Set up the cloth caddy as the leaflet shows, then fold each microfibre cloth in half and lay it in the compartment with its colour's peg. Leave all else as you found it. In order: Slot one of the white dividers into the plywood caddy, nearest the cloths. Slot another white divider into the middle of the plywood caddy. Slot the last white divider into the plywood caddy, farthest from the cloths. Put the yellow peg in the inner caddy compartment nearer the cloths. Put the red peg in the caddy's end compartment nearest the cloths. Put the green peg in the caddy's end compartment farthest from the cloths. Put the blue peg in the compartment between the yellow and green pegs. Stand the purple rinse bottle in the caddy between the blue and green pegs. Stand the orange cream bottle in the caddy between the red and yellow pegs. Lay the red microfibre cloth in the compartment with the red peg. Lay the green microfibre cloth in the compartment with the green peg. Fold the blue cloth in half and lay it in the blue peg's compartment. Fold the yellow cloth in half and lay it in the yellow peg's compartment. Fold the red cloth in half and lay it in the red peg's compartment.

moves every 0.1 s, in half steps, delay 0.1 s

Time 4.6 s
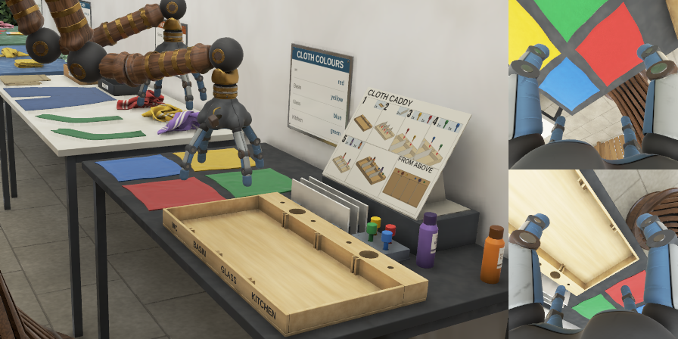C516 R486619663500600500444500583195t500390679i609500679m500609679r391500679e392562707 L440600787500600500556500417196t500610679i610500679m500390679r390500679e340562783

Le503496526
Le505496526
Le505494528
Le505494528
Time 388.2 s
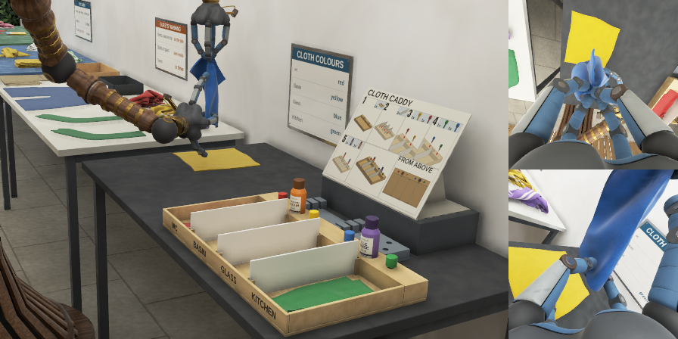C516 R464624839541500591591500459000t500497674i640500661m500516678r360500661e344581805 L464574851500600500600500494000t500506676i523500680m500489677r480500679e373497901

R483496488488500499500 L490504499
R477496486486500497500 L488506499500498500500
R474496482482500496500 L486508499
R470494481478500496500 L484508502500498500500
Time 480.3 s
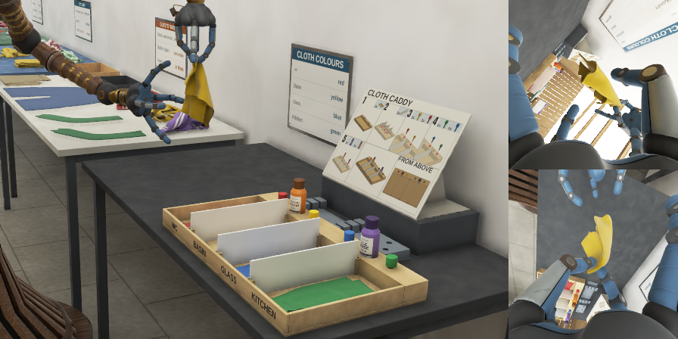C516 R453573824500600499600500505001t500496676i641500660m501516678r361500661e351515836 L431616848588500453547500588095t500557679i640500661m500443679r361500661e282574920

hold
hold
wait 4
L502498496
R498498496500498500500 L503498494
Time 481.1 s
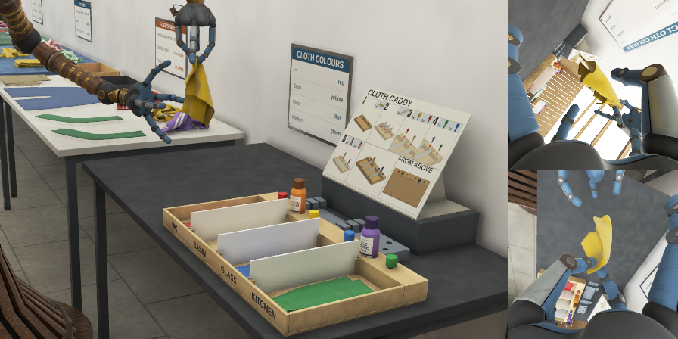C516 R453573824500600500600500503001t500496676i641500660m501516678r361500661e351515836 L431616848588500453547500588095t500557679i640500661m500443679r361500661e282574920

R500498496500496500500 L509500491500502500500
R500498496500494500500 L513500489500504500500
R500500496500492500500 L517500486500506502500
R500500496500492500500 L517502486500506502500
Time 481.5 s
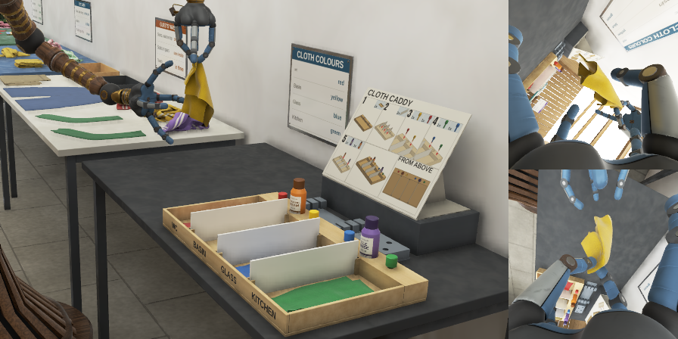C516 R454573824500600500600500507001t500496676i641500660m501516678r361500661e351515836 L434616846587500452548500587095t500557679i640500661m500443679r361500661e286573920

R498498496500492500500 L519502484502506500500
R498498496500492500500 L518500482500506500500
R498498496500492500500 L519498484500506500500e547480509
R500498498500492500500 L519498484
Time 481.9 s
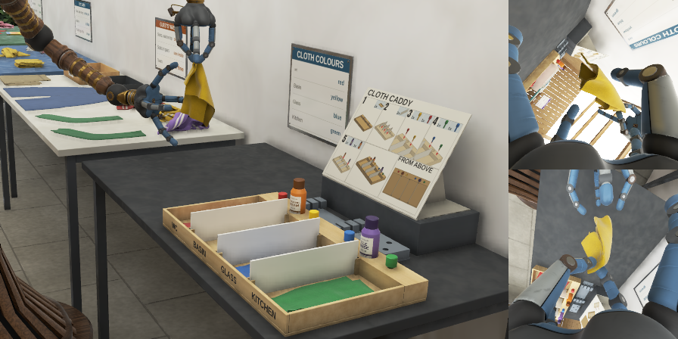C516 R453573824500600500599500514001t500496676i641500660m501516678r361500661e351515836 L438617843585500447553500585095t500557679i640500661m500443679r361500661e294571922

R500498498500492500500 L519500486500502500500
R498498496500492500500 L519500484
R498498496500492500500 L519498484
R500500496500492500500 L517498484
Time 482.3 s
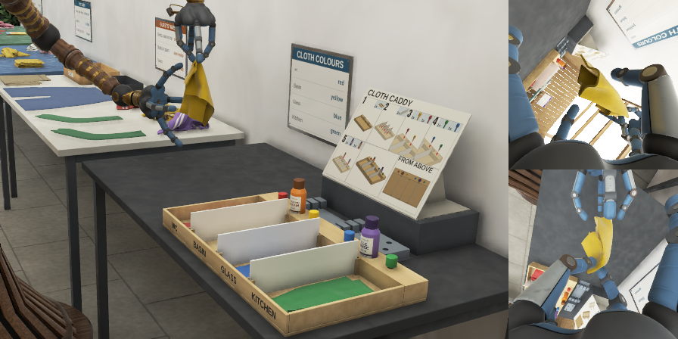C516 R453573824500600499598500520001t500496676i641500660m501516678r361500661e351515836 L443617840584500446554500584095t500557679i640500661m500443679r361500661e300570922

R500500496502492500500 L517498486
R500498496502494500500 L515500487
R498498496500496500500 L509498489
L505498493
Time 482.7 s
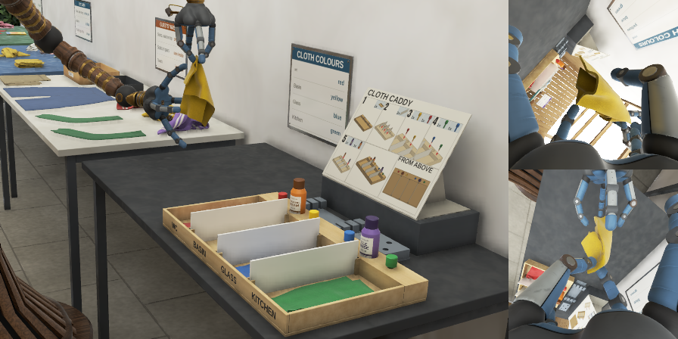C516 R454573824500600500597500525001t500496676i641500660m501516678r361500661e351516836 L446617838584500446554500584095t500557679i640500661m500443679r361500661e303572920

hold
hold
hold
hold
Lt500493500m500507500
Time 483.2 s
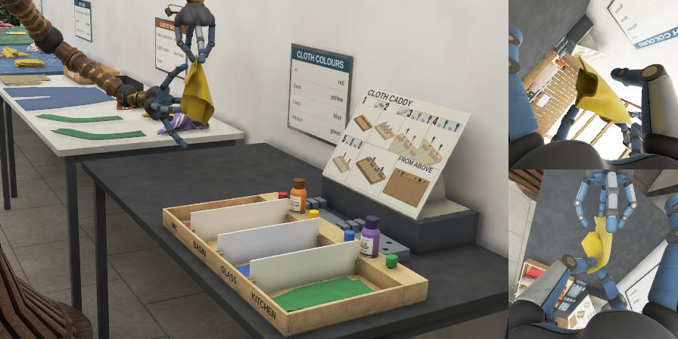C516 R453573824500600500597500525001t500496676i641500660m501516678r361500661e351516836 L447617838584500446554500584095t500557679i640500661m500443679r361500661e304573919

Lt500486502m500507502
Lt500486502m500507502
Lt500485500m500507502
Lt500487498m500509500
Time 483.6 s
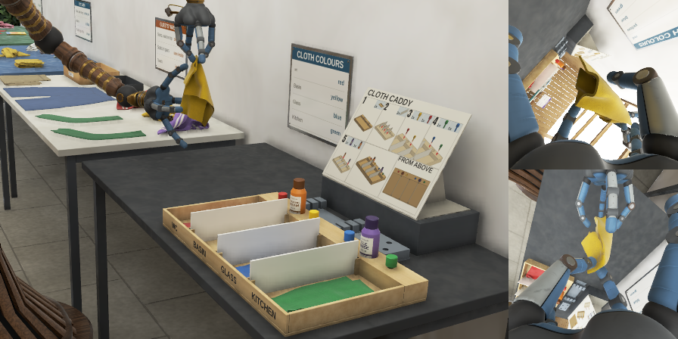C516 R453573824500600500597500525001t500496676i641500660m501516678r361500661e351516836 L447617838584500446554500584077t500546680i640500661m500449680r361500661e304573919

Lm500511500
Lt500495499m500511499
Lt500498500m500511498
hold
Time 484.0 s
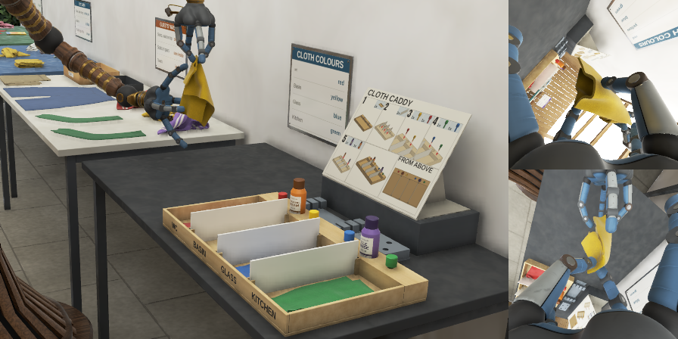C516 R453573824500600500597500525001t500496676i641500660m501516678r361500661e351516836 L447617838584500446554500584054t500533679i640500661m500460680r361500661e304573919

Lm500505499
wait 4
L500498496
hold
hold
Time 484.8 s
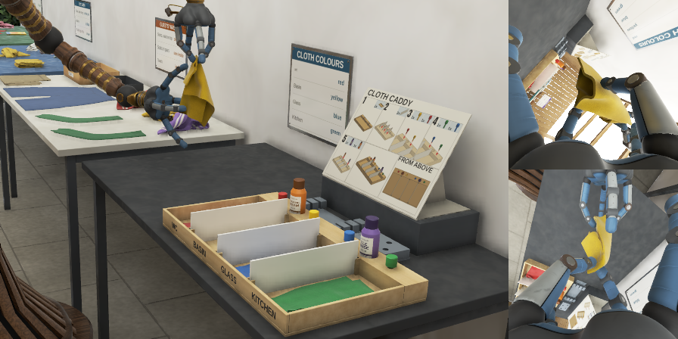C516 R453573824500600500597500525001t500496676i641500660m501516678r361500661e351516836 L447617838584500446554500584045t500532679i640500661m500468679r361500661e304573919

hold
Lt500492500m500508500
Lt500487500
Lt500487500
Lt500487499m500509499
Lt500484495m500509498
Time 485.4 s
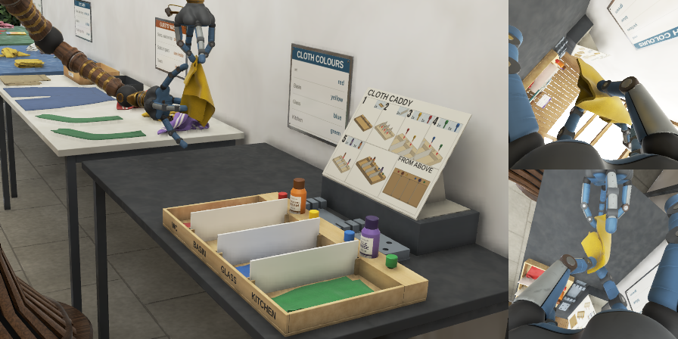C516 R453573824500600500597500525001t500496676i641500660m501516678r361500661e351516836 L447617838584500446554500584030t500523679i640500661m500474679r361500661e304573919

Lt500482494m500510498
Lt500484492m500511496
Lt500490495m500511496
Lm500512495
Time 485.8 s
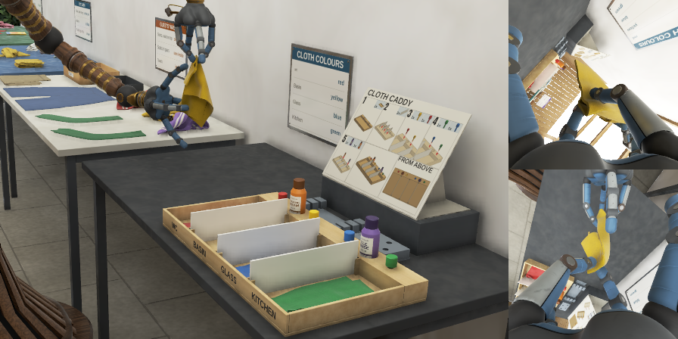C516 R453573824500600500597500525001t500496676i641500660m501516678r361500661e351516836 L447617838584500446554500584000t500503674i640500661m500483678r361500661e304573919

hold
Lm500513494
Lm500514493
hold
Lm500514492
hold
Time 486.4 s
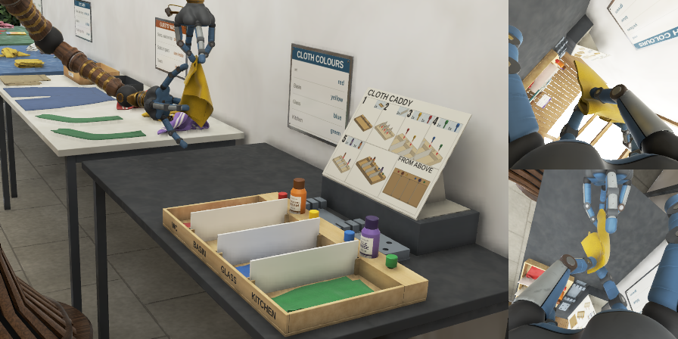C516 R453573824500600500597500525001t500496676i641500660m501516678r361500661e351516836 L447617838584500446554500584000t500504675i640500661m500485678r361500661e304573919

hold
L500498498502502502500
R499500494502498500500 L500498500502504504500
R499500492504500500500 L499496506505506506500
R499502490504500500500 L499494512507508507500
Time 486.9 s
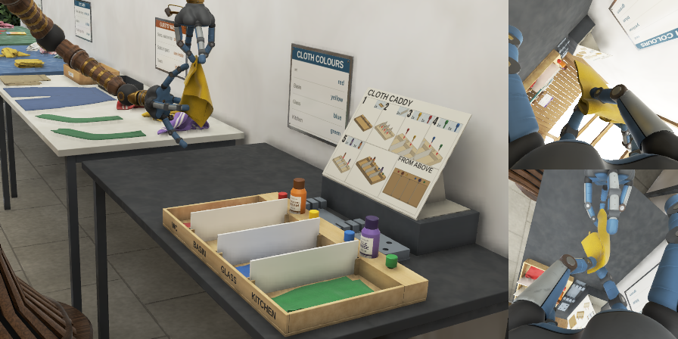C516 R453573824500600500597500526001t500496676i641500660m501516678r361500661e351516836 L447617838583502444556500583000t500504675i640500661m500485678r361500661e305570920

R499502488504500502500 L504490516509512511500
R497504486506500501500 L506488520512514515500
R497506486508502501500 L508486523514516517500
R493508487508502501500 L508484523514518517500
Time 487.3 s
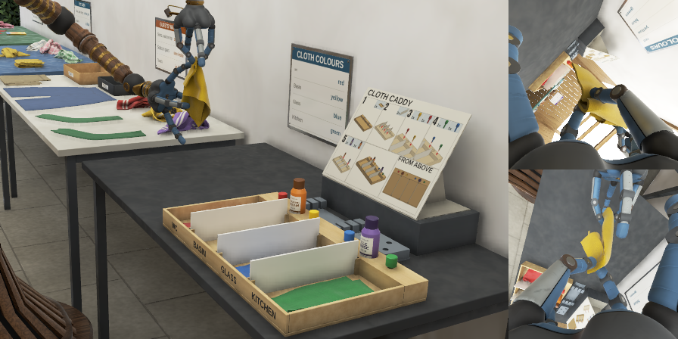C516 R453574822499600504597500526001t500496676i641500660m501516678r361500661e351515836 L447616842578512439562500579000t500504675i640500661m500485678r361500661e314554928

R490508485508502503500 L512482525516518517500
R488508485508502503500 L514480525516518517500e598360494
R489510487510502503500 L516480523515518515500e595364481
R487510489510502503500 L518480518517518514500e587388469
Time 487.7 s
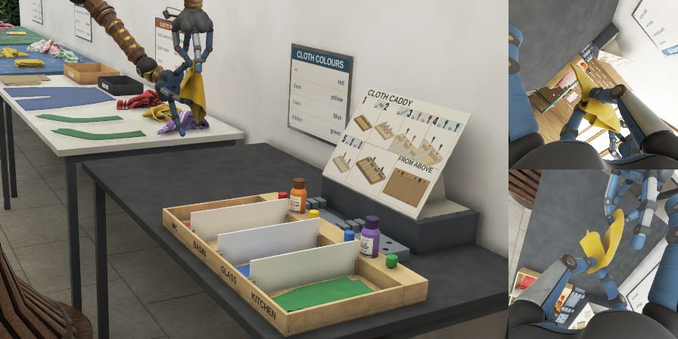C516 R451576820497599511597500524001t500496676i641500660m501516678r361500661e352515836 L450613849565530430573500568000t500504675i640500661m500485678r361500661e331525931

R485512489510504503500 L518480518517518514500e569406467
R483512492510504503500 L518478516517518512500e565418462
R483512494510504501500 L520478516517518512500e560428458
R483514494510504501500 L519480514517516512500e556440456
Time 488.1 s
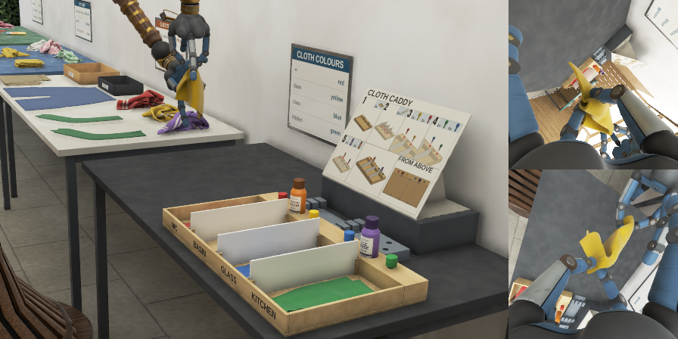C516 R449579819496598518598500522001t500496676i641500660m501516678r361500661e351514836 L453609853553543427581500559000t500504675i640500661m500485678r361500661e347503925

R485516493512504503500 L519478512517516510500e550448457
R485514495512504503500 L519476510519516510500e548456457
R486516497512504503500 L519478506519516510500e542466460
R486516499512504503500 L519478506517516508500e538472460
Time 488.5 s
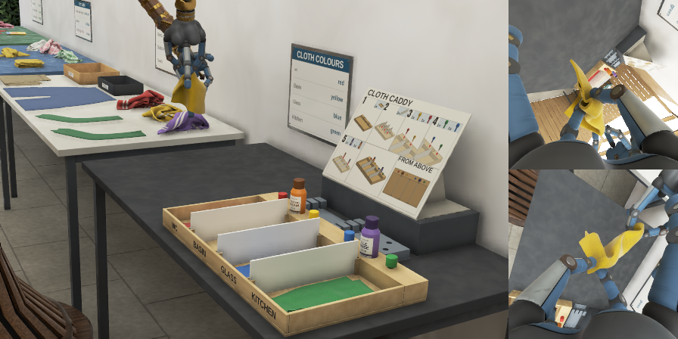C516 R445583819495596528598500518001t500496676i641500660m501516678r361500661e351513836 L458605856538559429588500547000t500504675i640500661m500485678r361500661e357490916

R486516501512504503500 L517478506517516508500e537480462
R488516501514504503500 L515478505517518508500e533482463
R488518501514504503500 L515476505517516506500e529486467
R490518503514506503500 L514476503519516506500e525490471
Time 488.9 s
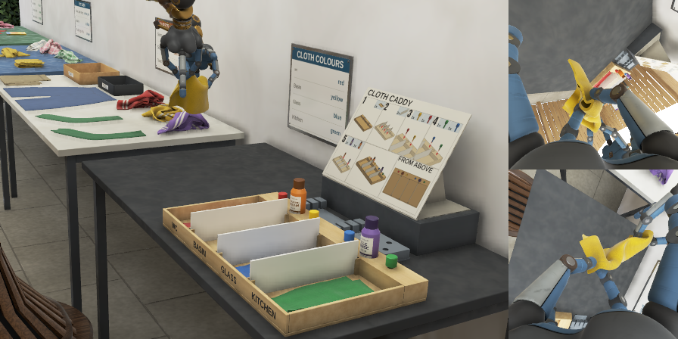C516 R442587820494592538599500515001t500496676i641500660m501516678r361500661e351513836 L461601859525569433594500535000t500504675i640500661m500485678r361500661e363483908

R492520503514506503500 L510476503517516504500e524494474
R492520503514504501500 L508476503517516504500e522494474
R494518503514504501500 L506478503517514504500e520498478
R498518502514506503500 L504476502517514504500e516500482
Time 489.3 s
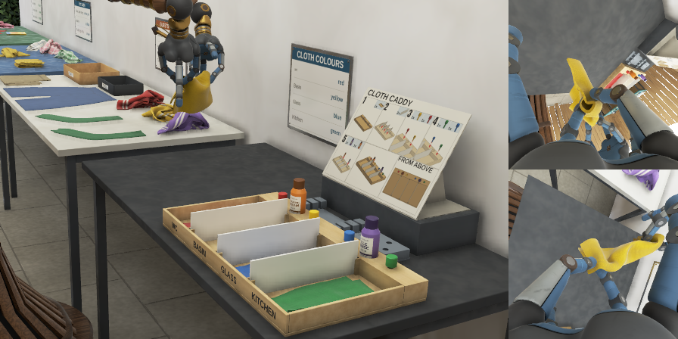C516 R441592822495588548599500511001t500496676i641500660m501516678r361500661e353513836 L464596860515578440597500524000t500504675i640500661m500485678r361500661e367479903

R500520502514506503500 L504476502516516502500e515502485
R500520502516506500500 L502478502514516503500e515504485
R500518504516506500500 L502478502514514503500e513504487
R500518504516508500500 L500478500514514503500e511504487
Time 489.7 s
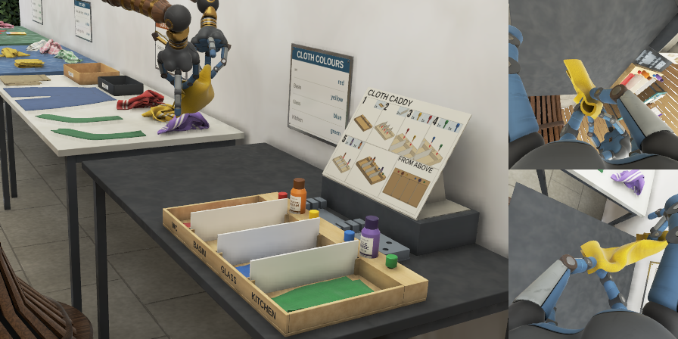C516 R441596824496581558600500507001t500496676i641500660m501516678r361500661e356513835 L464592862507585448599500513000t500504675i640500661m499485678r361500661e369477900

R500518504516508500500 L498478498516514502500e511502487
R501520506518508500500 L500478496516514500500e511504489
R503520508518508500500 L500478496514514501500e509506491
R503520508518510500500 L498480496514514501500e509506491
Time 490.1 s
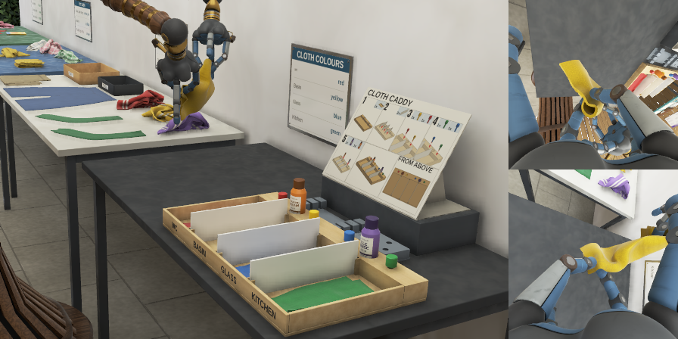C516 R441600826500573568600500500001t500496676i641500660m501516678r361500661e361514835 L464587863501591458600500502000t500504675i640500661m499485678r361500661e370475898

R503518508520510500500 L498480496514514501500e507506493
R503518508520510498500 L496480496514514501500e507506493
R503518510520510498500t500507495 L495480494514514499500e506506495
R503518512520510498500 L495480492512514499500e508508495
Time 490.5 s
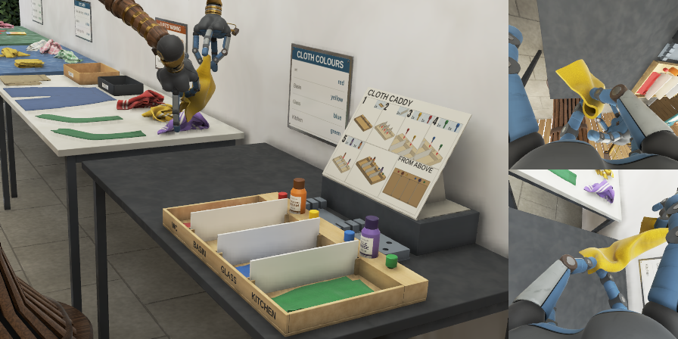C516 R443605830506562578600500493000t500496675i641500660m501516678r361500661e366515834 L464583863497595468600500491000t500504675i640500661m499485678r361500661e370473897

R505518512520512498500 L495480494512512499500e506508497
R505518512520512498500 L493482493514514499500e504506498
R505516512522512496500 L493484491514514499500e506506495
R505516514522512496500 L493482491512512499500e505502493
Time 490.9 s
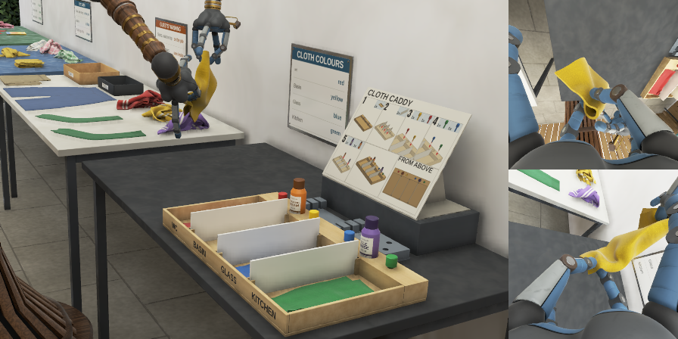C516 R445608833514549586599500484000t500496675i641500660m501516678r361500661e371517833 L463580863496598478598500481000t500504675i640500661m499485678r361500661e370472897

R505516514522512496500 L493484491512512497500e505498493
R506516516523514494500 L493484491512514497500e503498494
R506514518523514494500 L491486489510514497500e504500496
R506514518522514494500e509528493 L491488489510512497500e504500496
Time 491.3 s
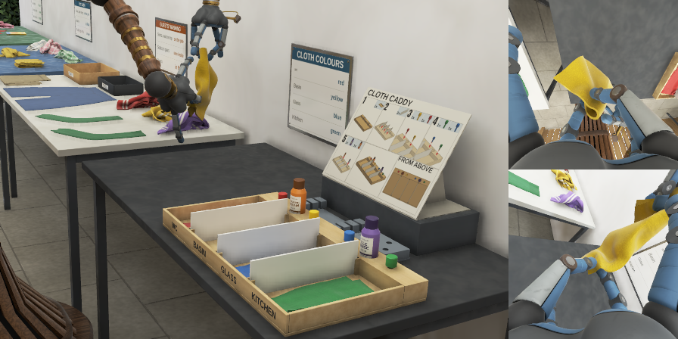C516 R446612837525532591597500474000t500496675i641500660m501516678r361500661e376520831 L461576861496599487596500471000t500504675i640500661m499485678r361500661e369470896

R506514520522514494500e492542497 L491488489510512497500e504498496
R506514520523514492500e483550496 L491488491510512497500e504502498
R504510518521514492500e482548496 L491488491510510497500e504506500
R504510518519512492500e478544496 L491490489508510497500e502508502
